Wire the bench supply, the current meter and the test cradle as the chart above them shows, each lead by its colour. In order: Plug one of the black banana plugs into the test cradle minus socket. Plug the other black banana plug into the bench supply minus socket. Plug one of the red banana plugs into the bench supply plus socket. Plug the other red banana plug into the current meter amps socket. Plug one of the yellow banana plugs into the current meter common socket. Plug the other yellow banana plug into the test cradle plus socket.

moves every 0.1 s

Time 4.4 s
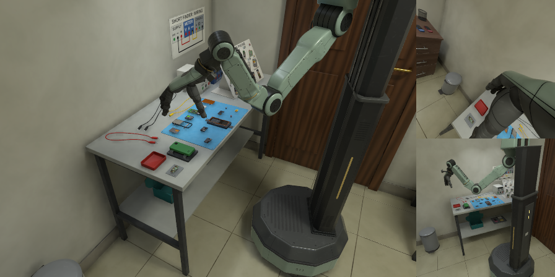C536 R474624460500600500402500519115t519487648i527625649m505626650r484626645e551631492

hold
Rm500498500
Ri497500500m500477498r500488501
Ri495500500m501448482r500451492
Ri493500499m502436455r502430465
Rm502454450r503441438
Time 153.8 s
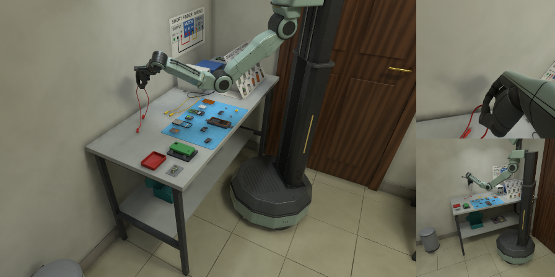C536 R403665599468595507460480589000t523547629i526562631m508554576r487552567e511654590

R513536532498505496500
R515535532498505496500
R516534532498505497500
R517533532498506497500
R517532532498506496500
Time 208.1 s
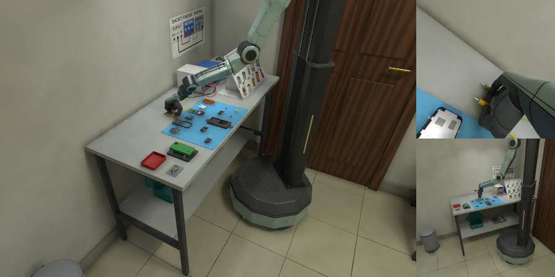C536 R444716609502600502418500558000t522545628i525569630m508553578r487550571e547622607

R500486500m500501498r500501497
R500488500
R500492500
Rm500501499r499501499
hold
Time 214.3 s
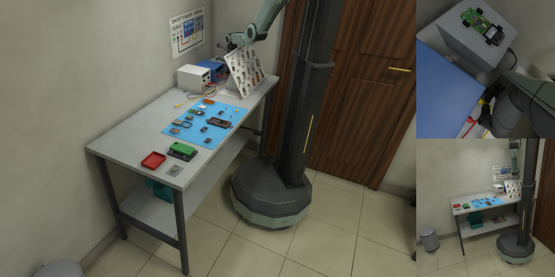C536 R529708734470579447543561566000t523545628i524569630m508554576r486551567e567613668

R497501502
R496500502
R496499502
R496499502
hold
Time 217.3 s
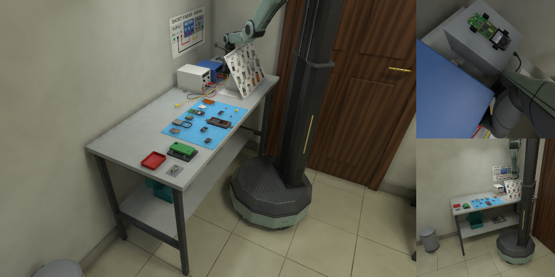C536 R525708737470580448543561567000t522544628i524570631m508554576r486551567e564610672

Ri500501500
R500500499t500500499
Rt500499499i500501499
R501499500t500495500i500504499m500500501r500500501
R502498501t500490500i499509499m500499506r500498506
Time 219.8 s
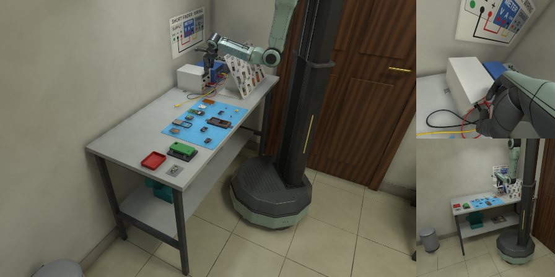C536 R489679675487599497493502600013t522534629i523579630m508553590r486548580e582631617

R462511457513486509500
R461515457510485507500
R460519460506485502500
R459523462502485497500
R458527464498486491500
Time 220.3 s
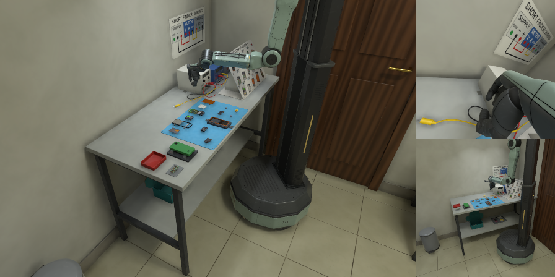C536 R467689654484599506466489593013t522534629i523579630m508553590r486548580e579631615

R459529467496487487500
R463530471497488488500
R469531475498489490500
R477528480499490493500
R483524486500493496500
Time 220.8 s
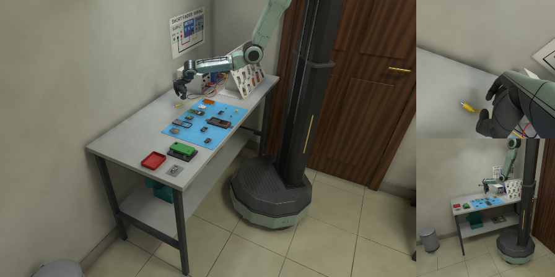C536 R452703641502600501448500586013t522534629i523579630m508553590r486548580e554625615

R490518491500496498500
R495511496500498500500
R499506499
hold
R500500500
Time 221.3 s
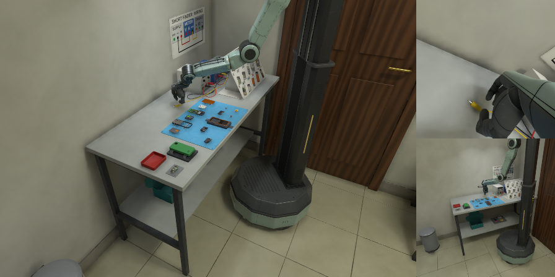C536 R449709638504600502445500583013t522534629i523579630m508553590r486548580e549623614

hold
hold
R499502499
R499505499
R498509499
R498513499
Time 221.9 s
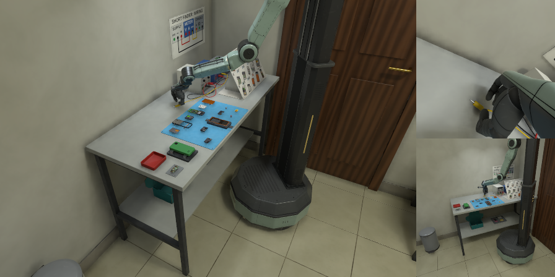C536 R448712638503600502445500583013t522534629i523579630m508553590r486548580e547622614

R498513499
R499511499500500501500
R500508499
R500505500
R500502500
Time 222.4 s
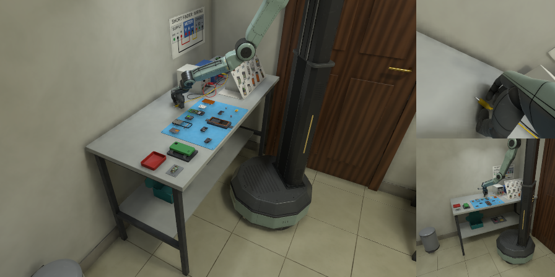C536 R448717637503600502445500583013t522534629i523579630m508553590r486548580e543621614

hold
hold
R500501500t500503500i500498501
Rt500505500i500496501
Ri500496501
R500502500i501495500
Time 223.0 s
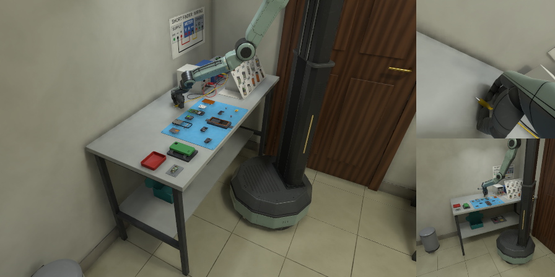C536 R448717637502600502445500583008t522538629i523576631m508553590r486548580e543621614

Ri501495500
R501501500t500501500i500495500
Rt500501500i500495501
Rt500503500i500495500
R500501500t500504500i500495500
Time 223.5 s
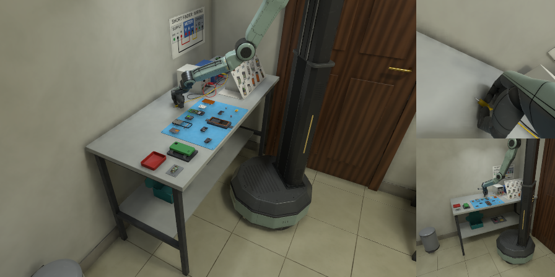C536 R448717638502600502445500583001t522540629i524568631m508553590r486548580e543621614

Rt500501499i500499499
Rt501505497i501496497m500500497r500501498
Rt502509495i502492495m500499496r500500496
Rt502510495i502491495
R500497500t501510496i501490496m500500496r500500496
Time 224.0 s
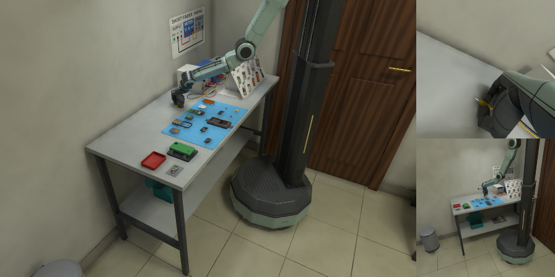C536 R448718638503600502445500583000t522542628i525567630m508552586r486548576e543621614

R500494499t501510496i501490496m500500496r500500497
R500490500m500500496r500500497
R500488500m500500496r500501497
R500487500
R500487500i502490494m500500496r500501497
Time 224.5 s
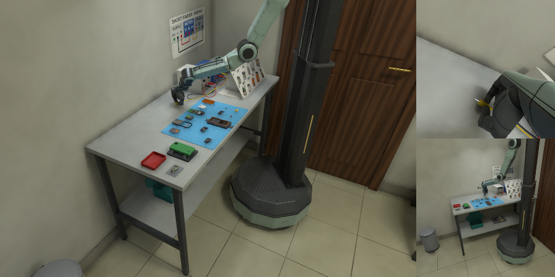C536 R448712637503600502445500583000t522542628i525567631m508552580r486549572e546622614

R500492500
Rm500501497r500501497
R500500500
hold
Rt502512494i502488493m500501500r500501499
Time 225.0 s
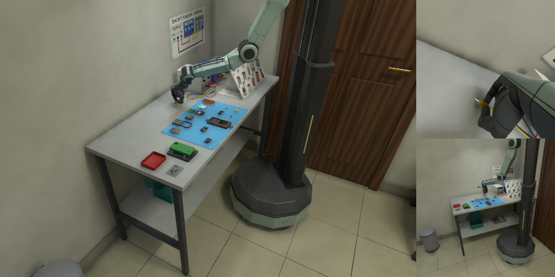C536 R448710637503600502445500583000t522542628i525567631m508553576r486551568e547623614

R502496503500501501500t503517492i504484490
R505491507500503503500t503517491i504483489m500501500
R509485512500505506500t503518491i504482489
R513478517500507508500
R518470523501509511500
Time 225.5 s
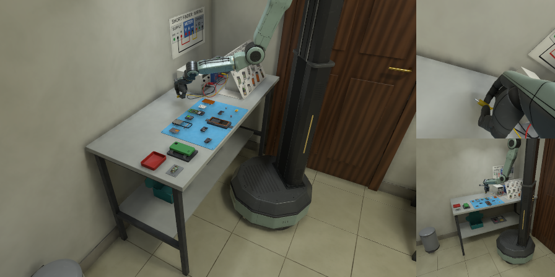C536 R451704643494600502451496587000t522543628i525566631m508554576r486551567e556626615

R521464528502510513500
R524463530502511513500
R527464530502512511500
R531468529502512508500
R535471529502512506500
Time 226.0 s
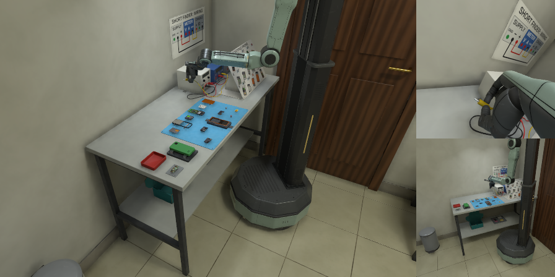C536 R464684659474596508473485595000t522543628i525566631m508554576r486551567e577630616

R538475528501513503500
R540478528500514500500
R540483531497514497500
R538487535495514495500
R536491539493514493500
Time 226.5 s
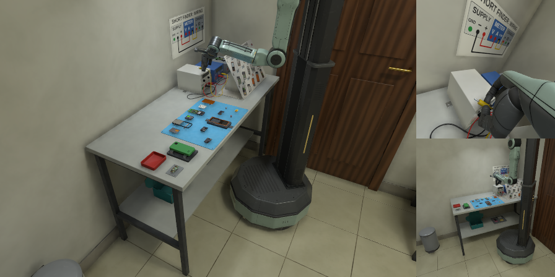C536 R488672678478597510500490600000t522543628i525566631m508554576r486551567e586631615

R535495542490514491500
R533498545488513489500
R532499547486513489500
R532501547487513491500
R532503548489512493500
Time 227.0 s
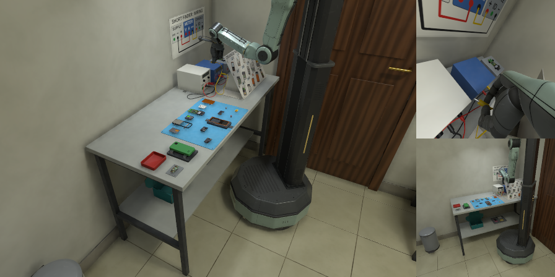C536 R507672702495599489524512596000t522543628i525566631m508554576r486551567e575630624

R532505548490511495500
R531506547493510496500
R530508547496510498500
R529510547498510499500
R529512548499510500500
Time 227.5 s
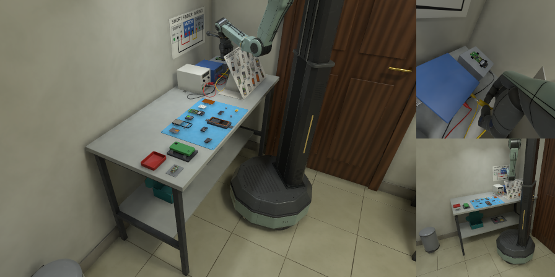C536 R524676728495597478543522588000t522543628i525566631m508554576r486551567e568625641

R529513547499510500500
R529516544499509500500t503517492i504482488
R527520541500507501500
R524525536501505501500
R521528529501504500500
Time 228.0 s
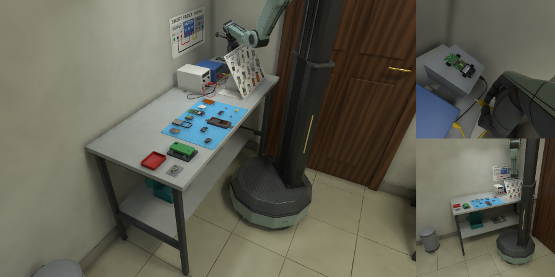C536 R538686748490597476553525581000t522543628i525566631m508554576r486551567e568619657

R516531521
R511531515
R506526509
R501519504
R499512501
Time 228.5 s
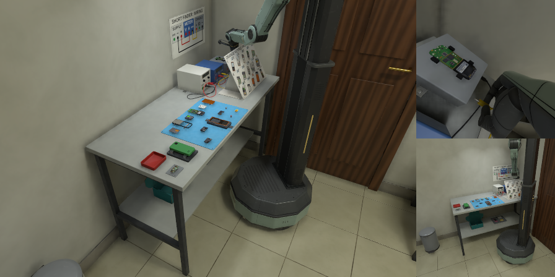C536 R543702756490597477555525580000t522543628i525566631m508554576r486551567e567615666

R499507500
R499503500
hold
hold
R499504500
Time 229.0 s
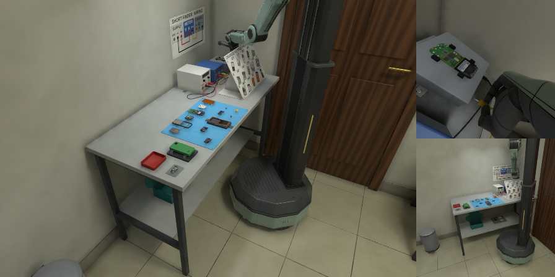C536 R543703756490597477555524580000t522543628i525566631m508554576r486551567e567614666

R498508501499500502500
R497511502498500503500
R497513502499501503500i504481487
R496510502500501502500
R497505501500500501500
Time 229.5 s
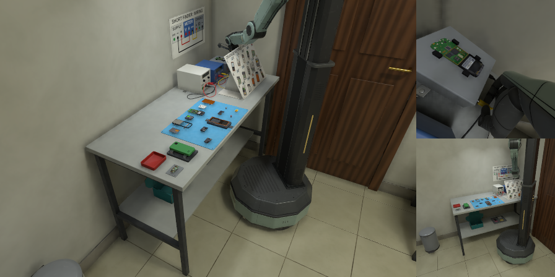C536 R541709757486596475554528579000t522543628i525566631m508554576r486551567e566611671

R497501502
R496500502
R496500502
R496500502
hold
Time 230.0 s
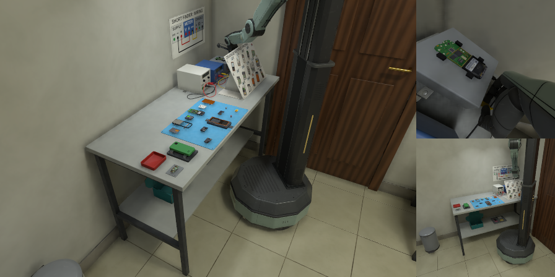C536 R539709758486596475554528579000t522543628i525566631m508554576r486551567e564608673

hold
hold
R497500501t504521489i505478483
R496500502t504522489i505477483
R495499503i505477482
R494499503t505522489
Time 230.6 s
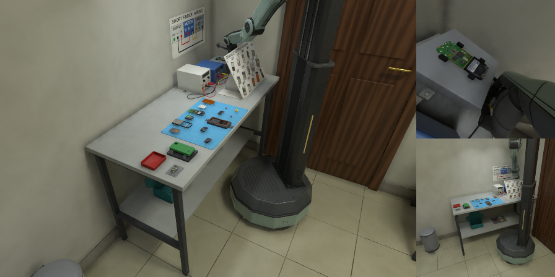C536 R538709758486596475554528579000t522543628i525566631m508554576r486551567e563607675

R493499503
R493499504
R493499504
R493499503
R493498503
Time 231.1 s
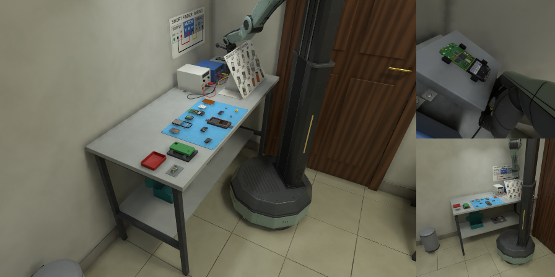C536 R537709759486596475554528579000t521544628i525567631m508554576r486551567e561604677

hold
hold
R496499502
R498499501
R500499500
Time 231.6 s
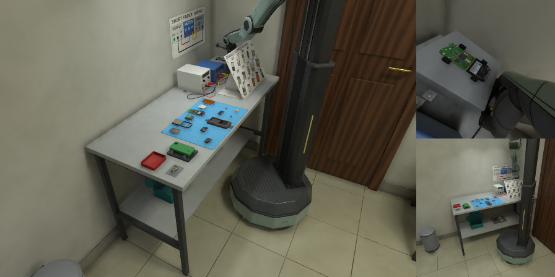C536 R537709759486596476554528579000t521544628i525567631m508554576r486551567e562605677

R500499499
R501499499
hold
hold
R500500499
